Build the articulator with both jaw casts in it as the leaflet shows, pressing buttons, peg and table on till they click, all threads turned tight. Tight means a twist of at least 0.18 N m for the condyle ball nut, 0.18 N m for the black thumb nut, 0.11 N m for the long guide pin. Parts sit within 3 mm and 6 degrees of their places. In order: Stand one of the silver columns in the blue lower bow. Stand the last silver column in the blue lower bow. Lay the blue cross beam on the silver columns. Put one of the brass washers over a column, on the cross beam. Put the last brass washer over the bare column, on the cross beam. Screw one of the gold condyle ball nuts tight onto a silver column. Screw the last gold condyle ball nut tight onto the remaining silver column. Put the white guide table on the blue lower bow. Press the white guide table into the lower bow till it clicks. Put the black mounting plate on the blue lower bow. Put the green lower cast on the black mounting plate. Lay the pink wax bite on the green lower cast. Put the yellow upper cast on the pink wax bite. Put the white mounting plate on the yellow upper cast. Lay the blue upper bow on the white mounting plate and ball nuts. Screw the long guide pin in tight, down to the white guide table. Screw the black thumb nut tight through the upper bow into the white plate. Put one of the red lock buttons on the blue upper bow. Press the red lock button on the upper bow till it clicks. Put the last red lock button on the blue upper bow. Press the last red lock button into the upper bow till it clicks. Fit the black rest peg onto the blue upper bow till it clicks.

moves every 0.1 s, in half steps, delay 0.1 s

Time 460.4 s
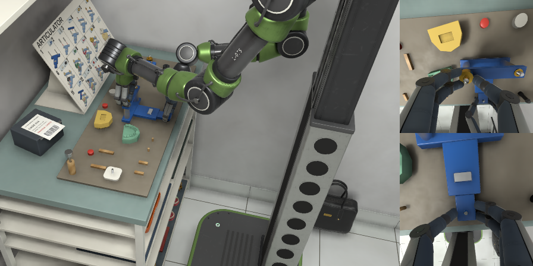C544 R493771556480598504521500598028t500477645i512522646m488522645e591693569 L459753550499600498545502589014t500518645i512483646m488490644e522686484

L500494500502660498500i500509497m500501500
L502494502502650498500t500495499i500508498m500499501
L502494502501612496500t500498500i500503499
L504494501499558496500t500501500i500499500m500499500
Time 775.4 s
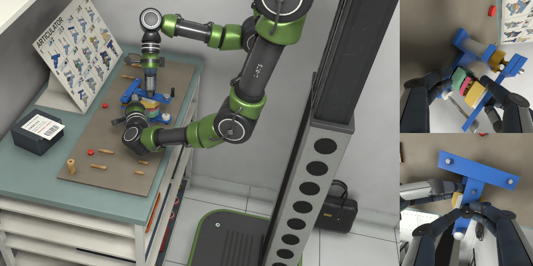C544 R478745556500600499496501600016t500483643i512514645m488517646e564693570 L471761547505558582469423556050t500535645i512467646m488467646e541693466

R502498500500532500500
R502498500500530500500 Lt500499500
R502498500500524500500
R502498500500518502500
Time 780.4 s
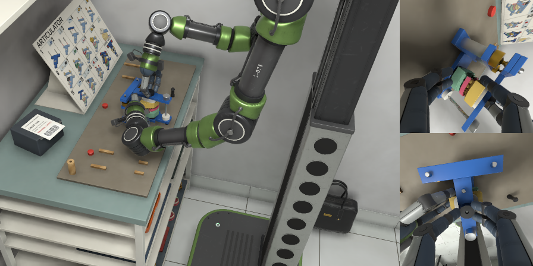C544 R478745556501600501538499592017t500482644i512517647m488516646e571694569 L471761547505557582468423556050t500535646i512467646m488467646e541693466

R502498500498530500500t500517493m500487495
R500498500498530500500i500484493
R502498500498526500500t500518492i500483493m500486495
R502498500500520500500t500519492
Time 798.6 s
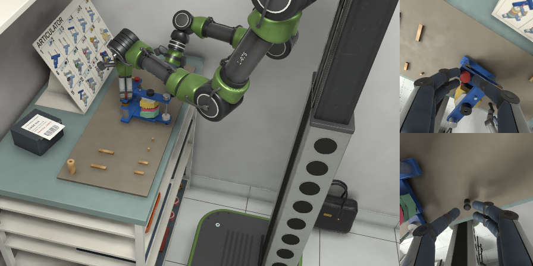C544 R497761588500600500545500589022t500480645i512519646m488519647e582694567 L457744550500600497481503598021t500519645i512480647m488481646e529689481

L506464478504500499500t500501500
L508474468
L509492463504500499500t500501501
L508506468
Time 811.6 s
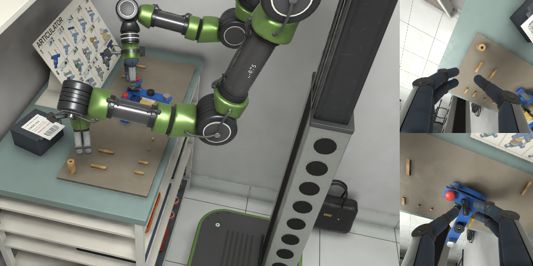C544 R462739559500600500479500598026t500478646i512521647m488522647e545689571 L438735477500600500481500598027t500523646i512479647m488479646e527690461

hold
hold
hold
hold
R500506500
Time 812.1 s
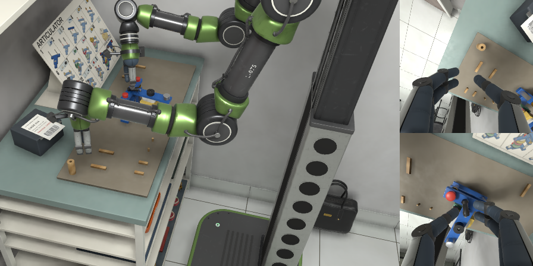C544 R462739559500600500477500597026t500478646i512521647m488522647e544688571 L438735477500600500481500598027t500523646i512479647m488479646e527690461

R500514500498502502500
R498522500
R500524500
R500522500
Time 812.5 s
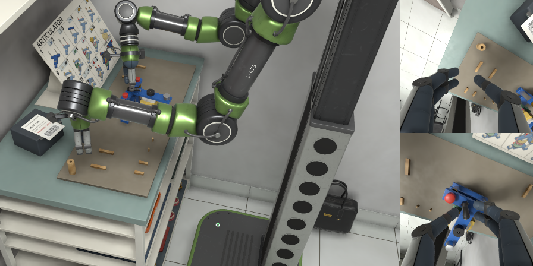C544 R461741559500600500478500597026t500478646i512521647m488522647e544688571 L438735477500600500481500598027t500523646i512479647m488479646e527690461

R502518500
R502512500
hold
hold
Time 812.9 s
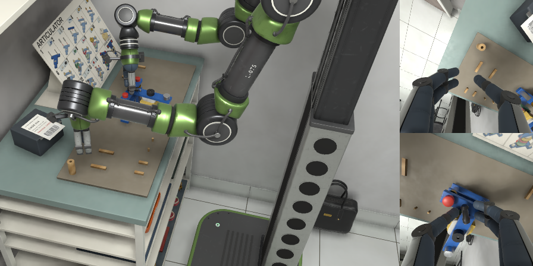C544 R461744559500600500478500598026t500478646i512521647m488522647e544688571 L438735477500600500481500598027t500523646i512479647m488479646e527690461

Rt500504500i500495500m500496500
Rt500505500m500495500
Rt500505500i500494500
Rt500505500i500494500m500495500
Rt500505500i500493499m500495500
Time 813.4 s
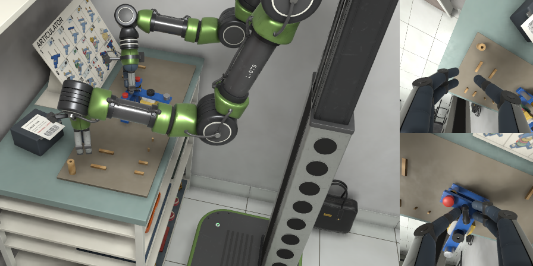C544 R461744559499600500478500597019t500482646i512518647m488518647e544688571 L438735477500600500481500598027t500523646i512479647m488479646e527690461

Rt500505500i500498499m500495500
Rt500505500i500499499m500495500
Rt500505500m500495500
Rt500503500m500498500
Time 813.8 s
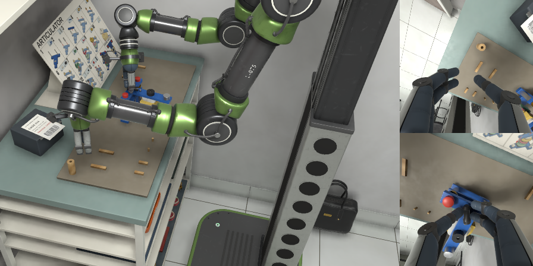C544 R461744559499600500478500597011t500487646i512517648m488513647e544688571 L438735477500600500481500598027t500523646i512479647m488479646e527690461

Rt500503498i500494498m500497498
Rt500507496i500492497m500494497
Rt500510495i500490497m500491496
Rt500508497i500494498m500493498
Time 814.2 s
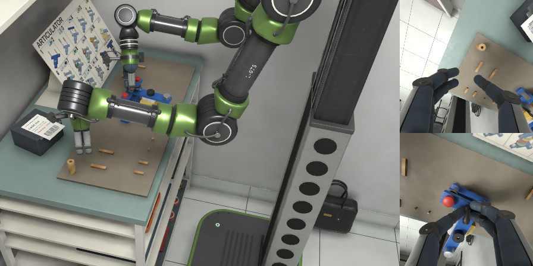C544 R461744559500600500478500597007t500489645i512515646m488512646e544688571 L438735477500600500481500598027t500523646i512479647m488479646e527690461

Rt500506498i500495499m500495498
Rt500507497i500495498m500494498
Rt500508497i500494498m500493498
Rt500509496i500493497m500492497
Rt500508497i500494498m500493497
Rt500509496i500493497m500492497
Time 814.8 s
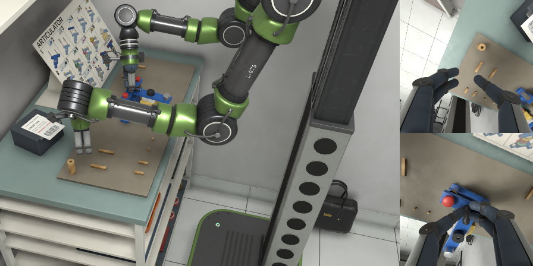C544 R461744559500600500478500597006t500489645i512514646m488511646e544688571 L438735477500600500481500598027t500523646i512479647m488479646e527690461

R502498500t500505498i500496499m500495498
R502490500t500507497i500495498m500494498
R502482500t500506498m500495498
R504476501499498506500
R506474501497498513500
R511474502493494526500i500496499
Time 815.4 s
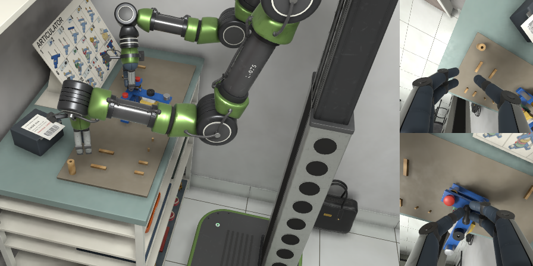C544 R461743558499600500478500597007t500489645i512514646m488511646e544688571 L438735477500600500481500598027t500523646i512479647m488479646e527690461

R513476501491492537500
R515478503491492545500
R517480503490492549500
R519484504490492549500
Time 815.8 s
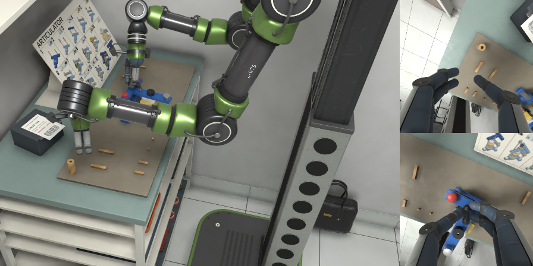C544 R462739559482598495474500597007t500489645i512514647m488511646e553691571 L438735477500600500481500598027t500523646i512479647m488479646e527690461

R519486502490490549500
R519488502490490549500
R519490502490490549500
R519494504488492550500
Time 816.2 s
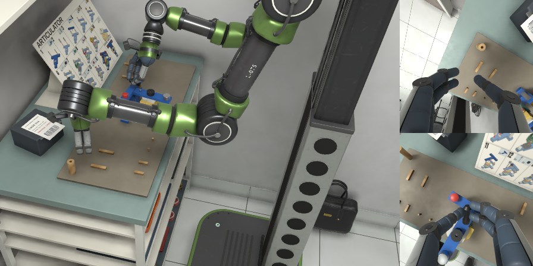C544 R464736559457590488470498595007t500489645i512514647m488512646e568694570 L438735477500600500481500598027t500523646i512479647m488479646e527690461

R519494504488492551500
R521498504488492551500
R519498502490490551500
R519500502490490549500
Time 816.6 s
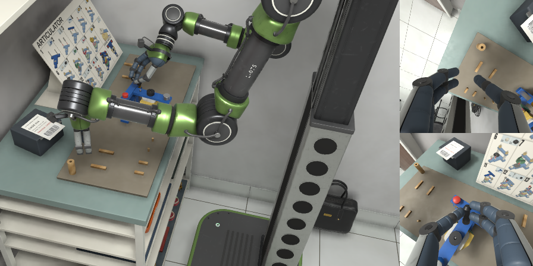C544 R466735559436574480466496594007t500489645i512514647m488512646e581694568 L438735477500600500481500598027t500523646i512479647m488479646e527690461

R517502505490492549500
R517504505490492549500
R517506503490492551500
R517508503490492551500
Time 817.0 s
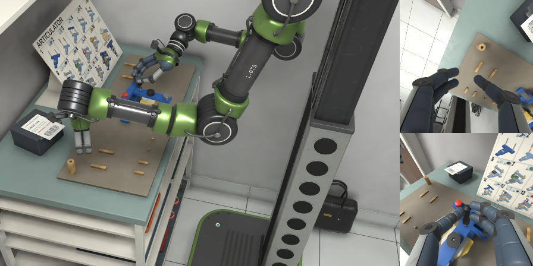C544 R468735559420553472463492592007t500489645i512514647m488512646e588693566 L438735477500600500481500598027t500523646i512479647m488479646e527690461

R517510503490490551500
R515514503489490547500
R511516502491492545500
R509516502491494537500
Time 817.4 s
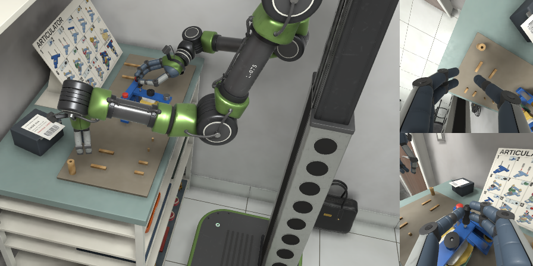C544 R470736560410528466461486591007t500489645i512514647m488512646e590693564 L438735477500600500481500598027t500523646i512479647m488479646e527690461

R506514501494496528500
R504508501497498517500
hold
hold
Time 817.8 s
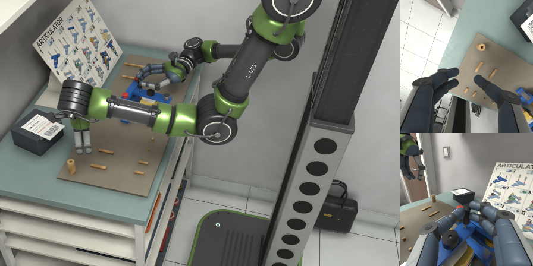C544 R471738560408510462461483591007t500489645i512514647m488512646e587693565 L438735477500600500481500598027t500523646i512479647m488479646e527690461

hold
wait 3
R500500500
hold
hold
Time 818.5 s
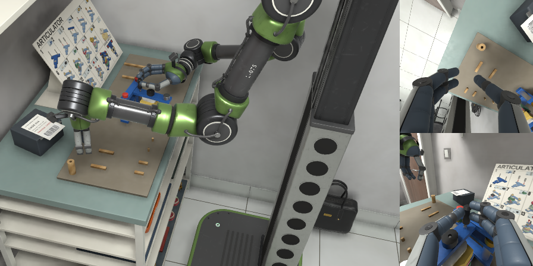C544 R471739560408509462461483590007t500489645i512514647m488512646e587693565 L438735477500600500481500598027t500523646i512479647m488479646e527690461

R502500500t500505498i500494498
hold
hold
R504504499t500508497i500493497m500493497
R506510499m500492497
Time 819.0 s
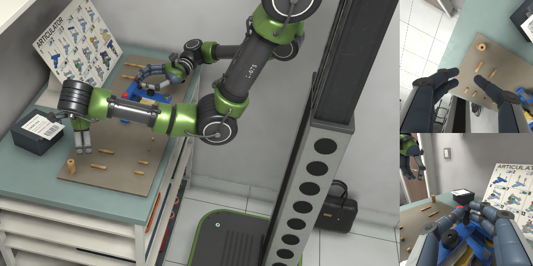C544 R471739560408509462461483590007t500489645i512514646m488511646e587693565 L438735477500600500481500598027t500523646i512479647m488479646e527690461

R506514499t500509496i500493497
R504514499
R502510500
R502506500
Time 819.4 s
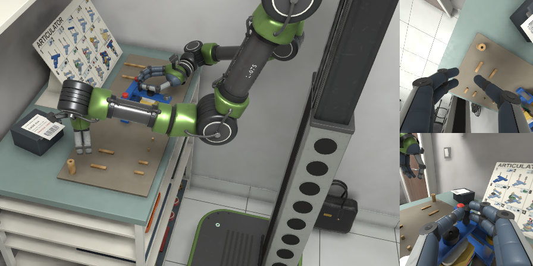C544 R471741559408509462461483590006t500489645i512514646m488511646e586693565 L438735477500600500481500598027t500523646i512479647m488479646e527690461

Ri500492497
Rt500510496i500490497m500490496
Rt500512495i500489496m500489495
Rm500488495
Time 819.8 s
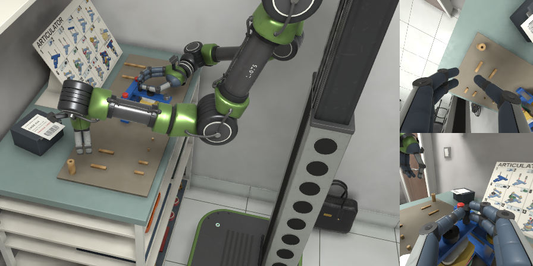C544 R471741559408509462461483590006t500489645i512514646m488511646e586694565 L438735477500600500481500598027t500523646i512479647m488479646e527690461

hold
hold
R502506500t500517492i500485494m500485494
R502510500t500518491m500484493
R502512500i500484493
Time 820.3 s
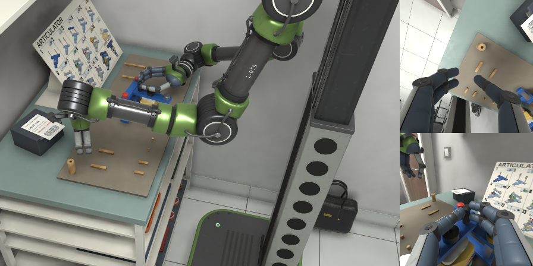C544 R471741559408509462461483590005t500490644i512514646m488511646e586694565 L438735477500600500481500598027t500523646i512479647m488479646e527690461

R502514500
hold
hold
hold
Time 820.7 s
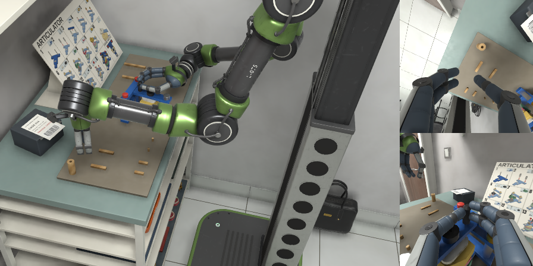C544 R471742559408508462461482590005t500490644i512514646m488511646e585694565 L438735477500600500481500598027t500523646i512479647m488479646e527690461

R504516499t500520489i500481491m500482491
R504522499t500523487i500479490m500479490
R504526499
R504528499t500524486m500480490
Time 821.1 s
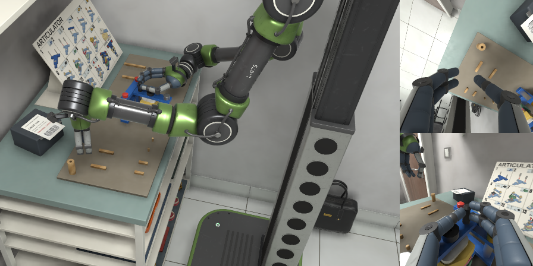C544 R471742560408508462461482590005t500491644i512514646m488511646e585694566 L438735477500600500481500598027t500523646i512479647m488479646e527690461

R502524500
hold
hold
hold
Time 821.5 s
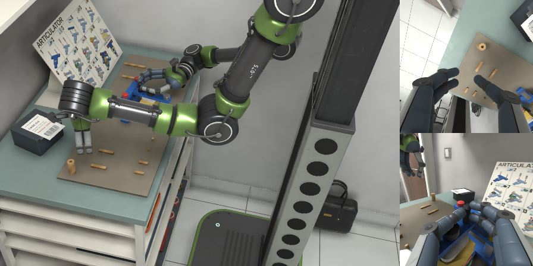C544 R471743559408507462461482590004t500491644i512515646m488511646e584694566 L438735477500600500481500598027t500523646i512479647m488479646e527690461

R504510499
R504500499t500518490i500483493m500484493
R504498499t500506497i500494498m500494498
Rt500499500i500501500m500501500
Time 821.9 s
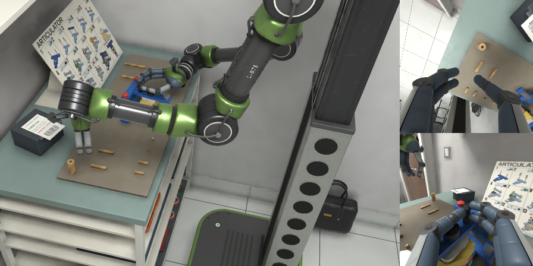C544 R471743559408508462461482590005t500491644i512514646m488511646e585694566 L438735477500600500481500598027t500523646i512479647m488479646e527690461

Rt500498500i500502500m500502500
Rt500497500i500503500m500503500
Rt500496500i500504500m500504500
Rt500490501i500508500m500508500
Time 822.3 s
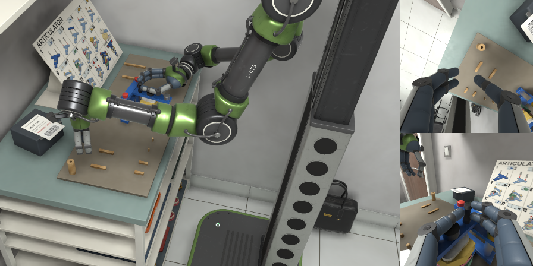C544 R472743559408509462461483590011t500488644i512517647m488514646e586694565 L438735477500600500481500598027t500523646i512479647m488479646e527690461

hold
Rt500492501i500502500
Rt500494501
R502496500t500495501
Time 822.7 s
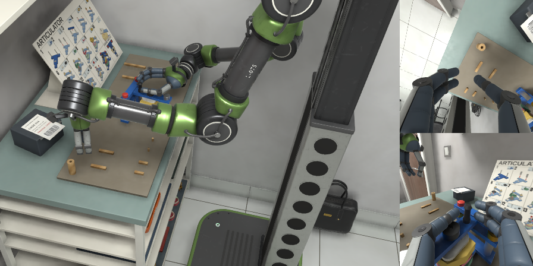C544 R472743559408509462461483590026t500479645i512523647m488521646e586694565 L438735477500600500481500598027t500523646i512479647m488479646e527690461

R509480502t500496501m500501500
R520462506
R533444512t500501500
R546436515
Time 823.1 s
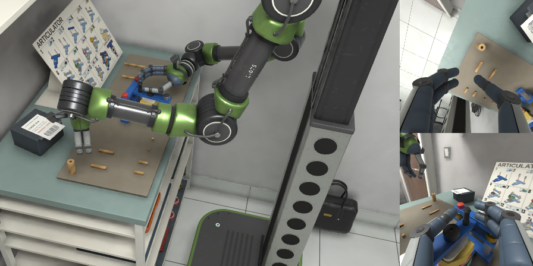C544 R473739560408510462461483590030t500475646i512522647m488522646e587693564 L438735477500600500481500598027t500523646i512479647m488479646e527690461

R554432522
R560436522
R553446520t500501500
R544460515
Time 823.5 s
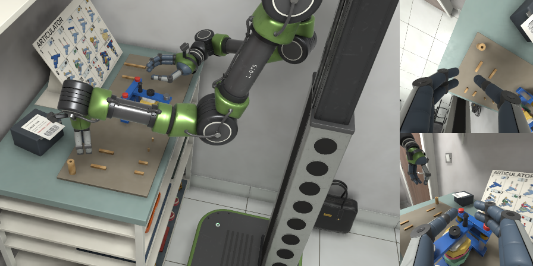C544 R481729563408510462461483590029t500476646i512522647m488522646e594692559 L438735477500600500481500598027t500523646i512479647m488479646e527690461

R527476511
hold
hold
R504498501
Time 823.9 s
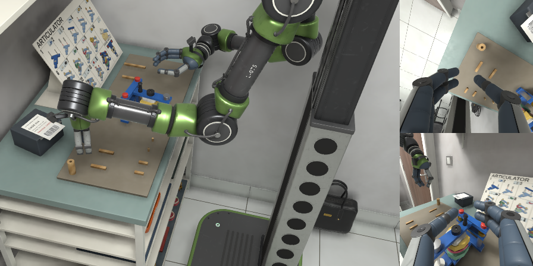C544 R485725565408510462461483590028t500477646i512522647m488522646e597691555 L438735477500600500481500598027t500523646i512479647m488479646e527690461

hold
hold
hold
hold
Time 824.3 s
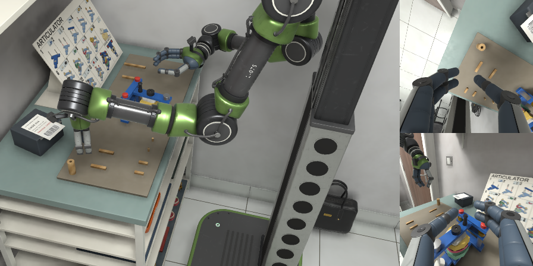C544 R485725565408509462461483590028t500477646i512522647m488522646e597691555 L438735477500600500481500598027t500523646i512479647m488479646e527690461

hold
hold
hold
hold
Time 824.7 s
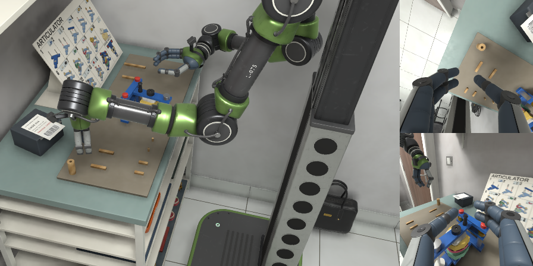C544 R485725565408509462461483590028t500477646i512522647m488522646e597691555 L438735477500600500481500598027t500523646i512479647m488479646e527690461

done
